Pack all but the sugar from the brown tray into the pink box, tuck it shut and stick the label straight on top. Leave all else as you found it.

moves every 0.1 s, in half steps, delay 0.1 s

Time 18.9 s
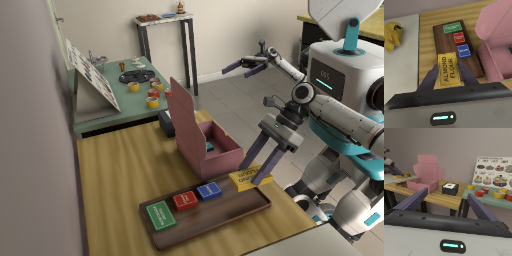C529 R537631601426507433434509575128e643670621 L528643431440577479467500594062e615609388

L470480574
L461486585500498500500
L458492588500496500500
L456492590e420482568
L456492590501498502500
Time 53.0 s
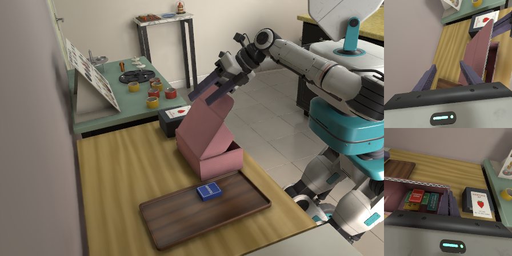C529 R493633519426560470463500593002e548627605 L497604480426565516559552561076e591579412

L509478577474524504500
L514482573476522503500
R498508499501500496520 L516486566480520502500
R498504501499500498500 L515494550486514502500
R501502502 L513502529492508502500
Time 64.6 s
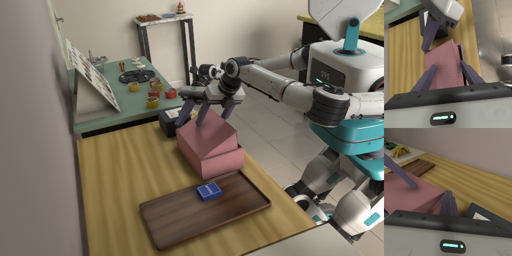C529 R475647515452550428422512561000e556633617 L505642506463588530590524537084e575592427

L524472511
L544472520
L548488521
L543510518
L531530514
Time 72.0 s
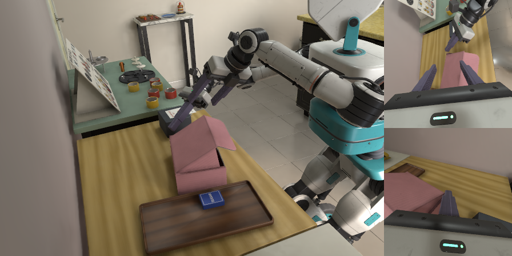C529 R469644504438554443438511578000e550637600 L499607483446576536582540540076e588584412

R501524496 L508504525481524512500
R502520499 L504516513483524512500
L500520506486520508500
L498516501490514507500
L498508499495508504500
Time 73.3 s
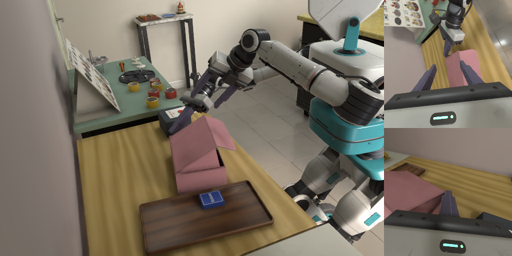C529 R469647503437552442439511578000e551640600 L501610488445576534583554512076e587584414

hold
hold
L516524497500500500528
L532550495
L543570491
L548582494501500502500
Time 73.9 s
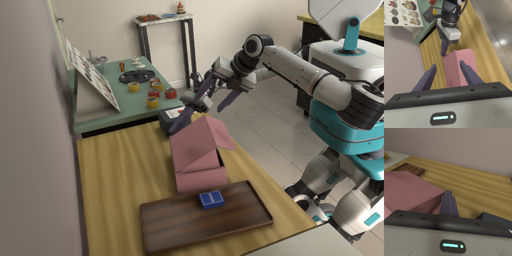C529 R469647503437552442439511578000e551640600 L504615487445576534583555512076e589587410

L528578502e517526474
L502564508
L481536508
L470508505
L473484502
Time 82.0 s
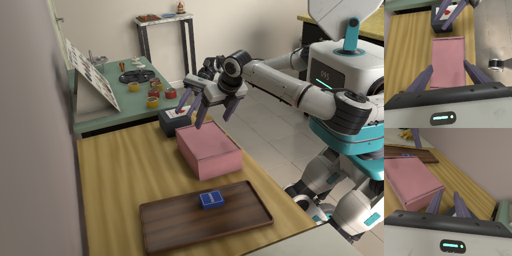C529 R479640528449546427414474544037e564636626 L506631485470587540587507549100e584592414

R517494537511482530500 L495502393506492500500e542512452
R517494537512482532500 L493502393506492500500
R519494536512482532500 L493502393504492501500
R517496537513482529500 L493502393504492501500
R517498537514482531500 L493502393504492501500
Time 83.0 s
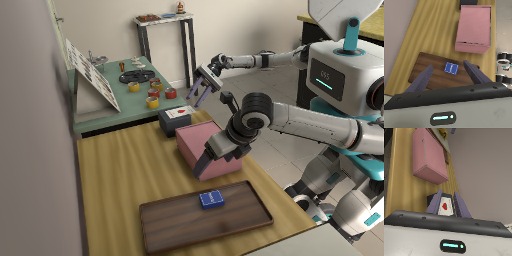C529 R490638549452533419439421504037e584633643 L503632425463582544579503561100e599600397

R519508534511482530500 L497568455504494499500
R514518531510484526500 L497582476504494501500
R508524525509488522500 L499584490502494501500
R502528514507492515500 L499568498502496501500e516524491
R500524506 L500548500502496501500
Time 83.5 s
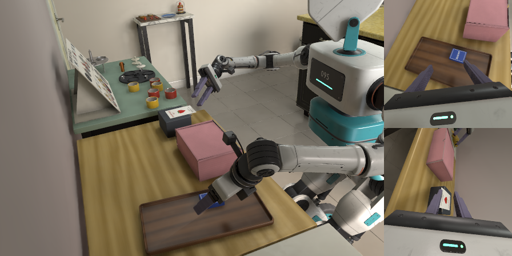C529 R494642558456529415462408488037e591636646 L502651414461580546576500565100e602609394

R498514501 L500524500
L501508502
R500502500
hold
hold
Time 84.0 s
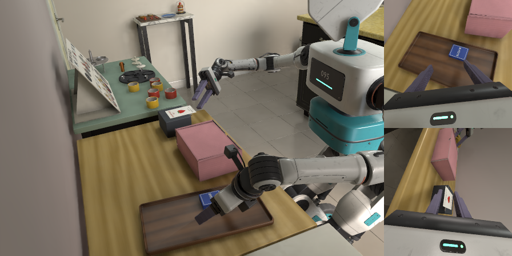C529 R493645559457529415465407486037e591638645 L502658414459579546575500567100e604611393

hold
hold
L500498500
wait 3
L501512498
L503526495
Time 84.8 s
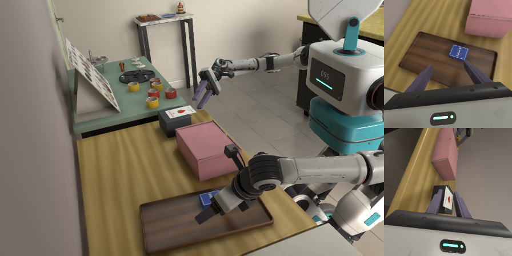C529 R493645559457529415465407486037e591637645 L502657414459579546575500567100e604611393

L500532494
L501530496
L502524499
L500514500
L502506506500498500500
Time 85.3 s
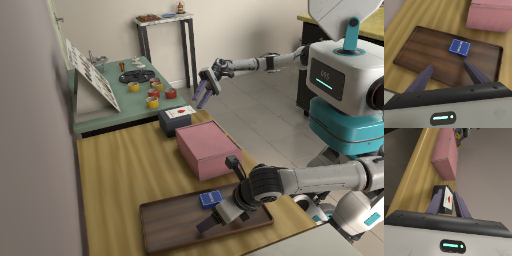C529 R493645559457529415465407486037e591637645 L502665413459579546575500567100e604614393

L504502513499494498500
L504502522499490498500
L506502527500486500500
L507502529500484500500
L507502529500486500500
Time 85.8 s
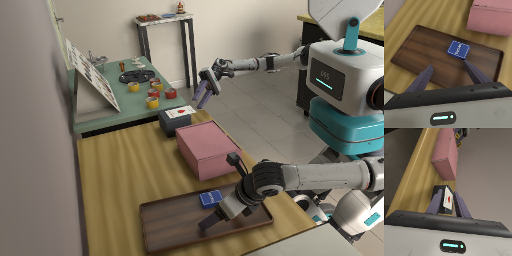C529 R493645559457529415465407486037e591637645 L503665417456579542569500572100e608614391

L505502524500490500500
L503500516502492499500
L500494508
L501482504
L498452501501500502500
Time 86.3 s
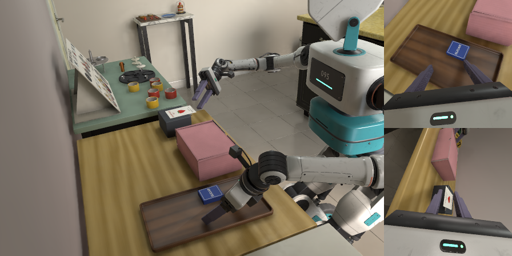C529 R493645559457529415465407486037e591638645 L504665422452579538562499579100e612613389

L498426501
L499414511501500504500
L499412523503500503460
L501424546502500501460e495468506
Re499494502 L502440570502500501460
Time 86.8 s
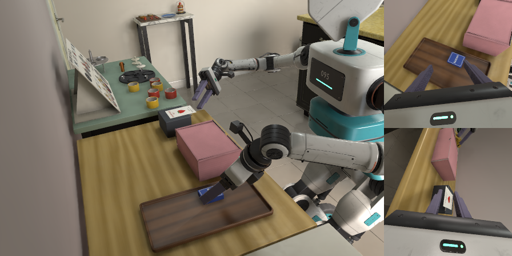C529 R493645559457529415465407486037e591637645 L504646425450577539562500579100e611607390

L503462587501500502460
L504478595501500504460
L503492601503500503460
L503492599503500503460
L503492580502500501478
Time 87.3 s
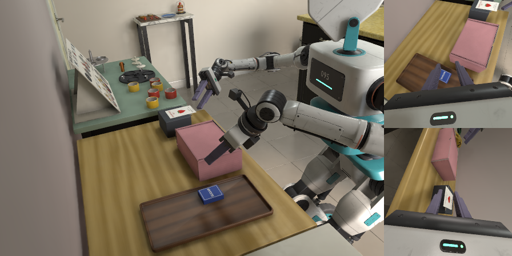C529 R493645559457529415465407486037e591637646 L505636449448576540561500579036e607601392

L504494555
L502498529
hold
hold
hold
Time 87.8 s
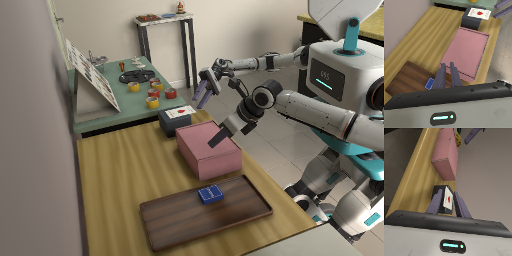C529 R493645559457529415465407486037e591637646 L506635462448575541561500579014e603599395

hold
R491502498
R483506493
R476508489
R472506490
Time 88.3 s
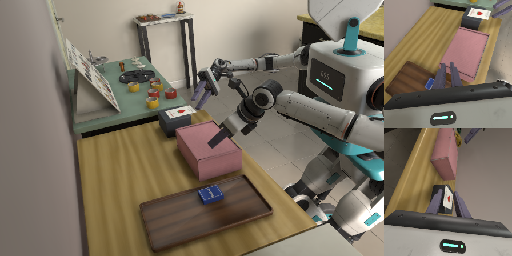C529 R492646558457529414465407486037e589638644 L506635462448575541561500579014e603600395

R477504492
R486502494
R493498498
hold
hold
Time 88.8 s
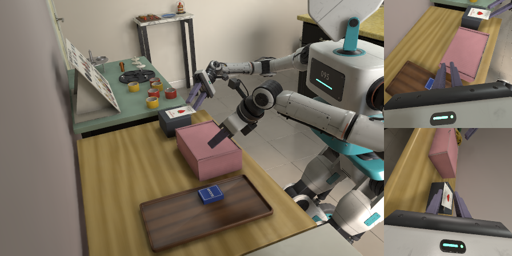C529 R487647556457529414465407486037e584641641 L506635462448575541561500579014e603600395

R500500500500500500463
hold
hold
hold
hold
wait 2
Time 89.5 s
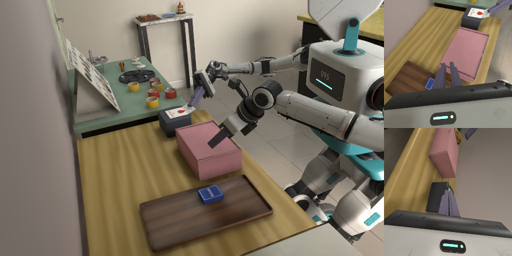C529 R487647556457529414465407486000e584641641 L506635462448575541561500579014e603600395

R498492501
R496482499
R493472498
R489464497
R488458495
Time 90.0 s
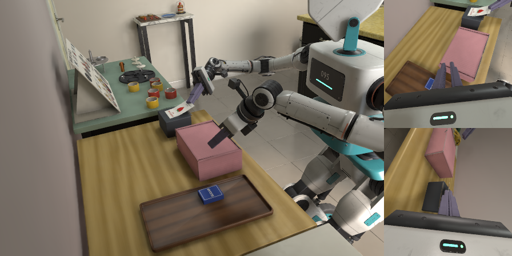C529 R485642556457529415465407486000e583640640 L506635462448575541561500579014e603600395

R488456493
R490458495
R493460498
R498468499
R498478501
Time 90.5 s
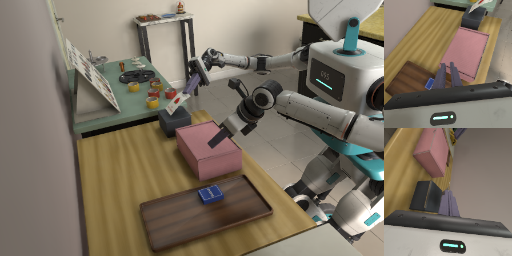C529 R483630555457529415465407486000e578636639 L506635462448575541561500579014e603600395

R500490500
hold
hold
hold
R507498483
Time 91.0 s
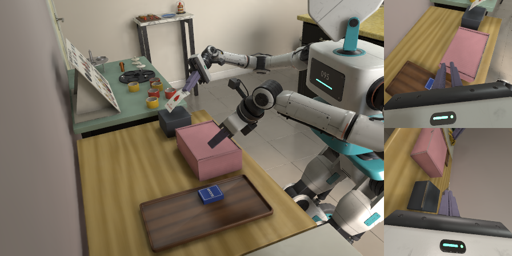C529 R483628554457529415465407486000e577635638 L506635462448575541561500579014e603600395

R515498460
R526500434 L500500500
R535500414
R538500405
R540500402
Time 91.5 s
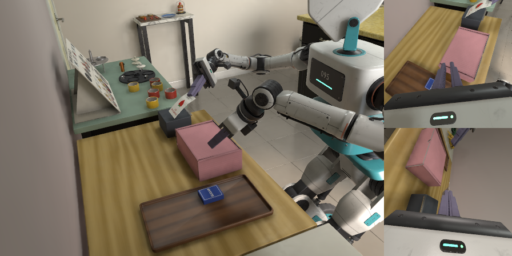C529 R489628538457529415465408486000e576636637 L506635462448575541561500579014e603600395

R541500402
R541498402500502500500
R540498402
R540500402
R537506409
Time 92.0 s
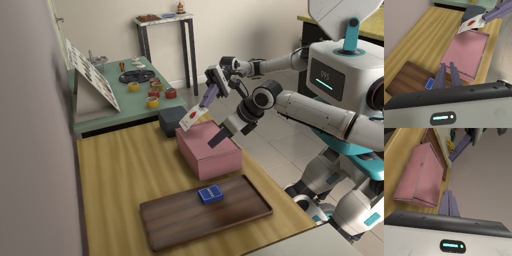C529 R501628510456529415465407486000e567638628 L506635462448575541561500579014e603600395

R533510421
R521512446
R510512472
R505510490
hold
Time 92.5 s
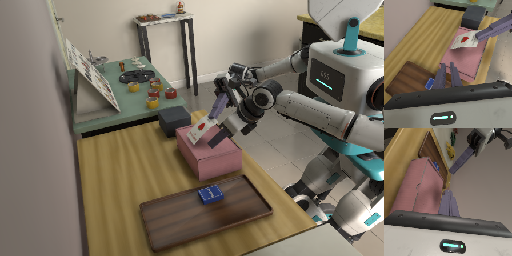C529 R507631495456529415465407486000e560644616 L506635462448575541561500579014e603600395

hold
R500500500
hold
R500506500
R500512500 L497502505
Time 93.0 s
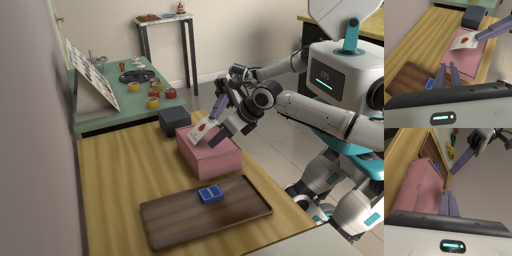C529 R507631495456529415465407487000e560644615 L506635462448575541561500579014e603600395

R501518502 L487504525
R505524503 L473508548
R509526503 L463512572
R511526503 L455516585
R510524505 L451518588
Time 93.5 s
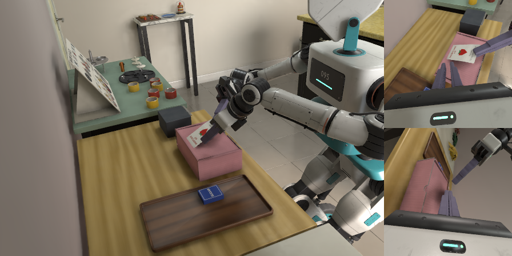C529 R509637495456529415465407487000e562647617 L499637474448575541561499579014e595599401

R508524506 L456518582
R507518502 L470522559
R504514501 L483528532
L493530511
R500502500500500500512 L499528502
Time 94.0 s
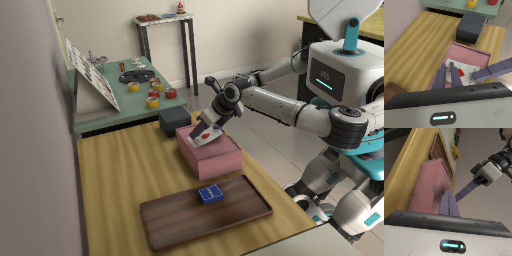C529 R510642496456529415465407487000e566649619 L490644490448575541561500579014e582600414

L500520500
L500510500
hold
R502500499
hold
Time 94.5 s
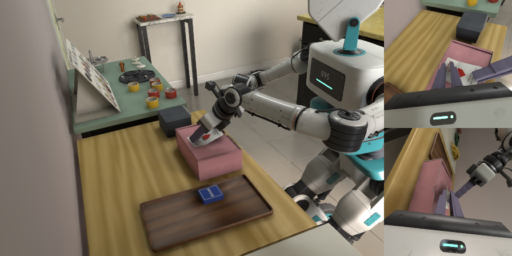C529 R510642496456529415465407487012e566650619 L490646491447575541561500579014e582602414

hold
hold
hold
R507500502
R514498506
R523496514
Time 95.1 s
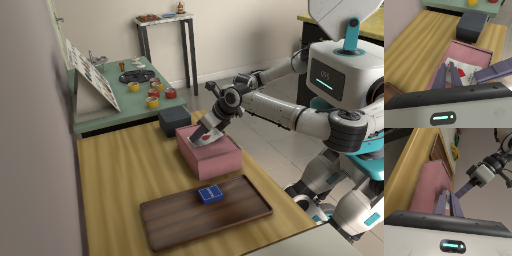C529 R512642496456529415465407487012e566650619 L490646491447575541561500579014e582602414

R528490525500500500533
R519478542 L500496500
R503468560 L505488503
R486464573 L535486512
R474462581 L561494521
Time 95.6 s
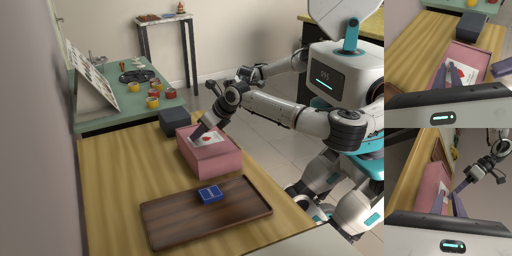C529 R516637508456529415465407487036e571644629 L491645491448575541561500579014e582602414

R468464583 L544508514
R467466579 L514518506e505500494
R474474560 L502514499e500498500
R485482540 L500502500500500500500
R491492519 L500494500
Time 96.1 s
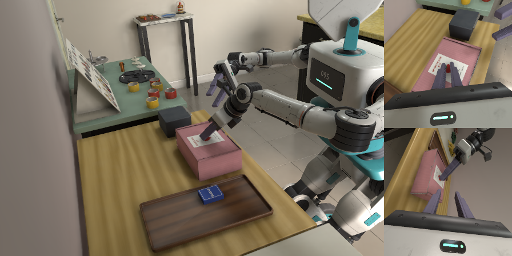C529 R508628528456529415465407487045e580630643 L499647494447575541561500579014e585600410

L505484503
R500500500 L533484513
L561496521
L544510516
L514516506
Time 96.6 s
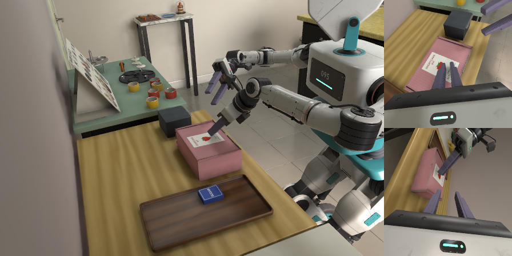C529 R508627529456529415465407487045e582629644 L508645497447575541561500579014e586598409

L501514502
L500504500
L500492500
L501482498500500500540
L509478487500500500540
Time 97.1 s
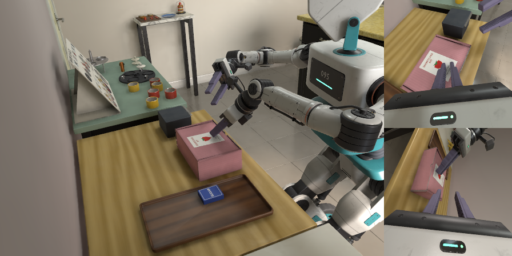C529 R508627529456529415465407487045e582629644 L508646497448575541561500579014e587599408

L519478471500500500540
L530474455500500500540
L538468445500500500533
L542466439e560488455
L542464439
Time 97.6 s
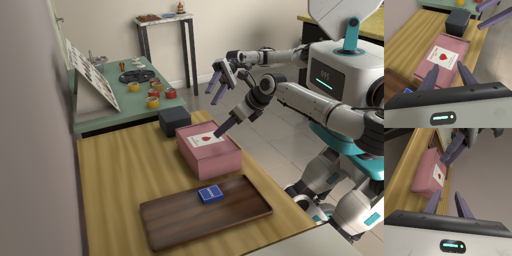C529 R508627529456529415465407487045e582629644 L516638486447575541561500579060e595597401

R500500500 L542466439
L538468440
L531472451
L523480466
L512492484
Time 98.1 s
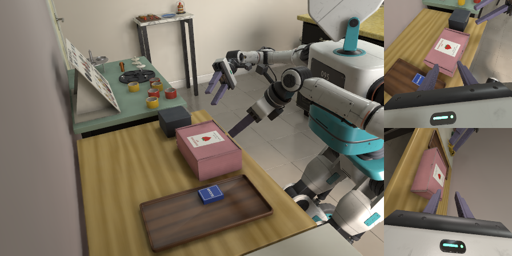C529 R508627529456529415465407487045e582629644 L526629471447574541561500579060e611596391

L503498495
hold
hold
hold
hold
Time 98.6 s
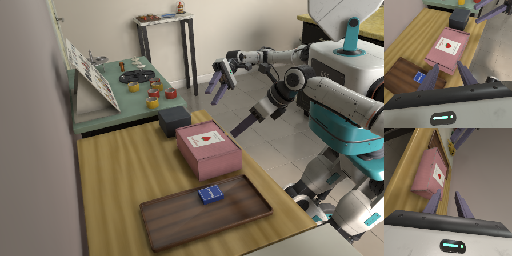C529 R508627529456529415465407487045e582629644 L527628470447575541561500579060e613597390

hold
hold
hold
hold
hold
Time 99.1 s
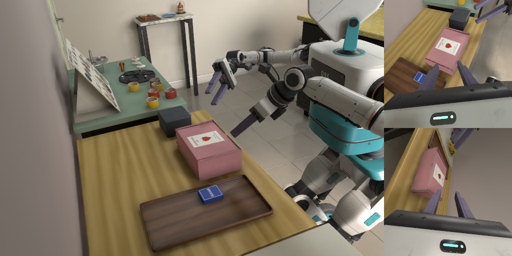C529 R508627529456529415465407487045e582629644 L527628470447575541561500579060e613597390

done
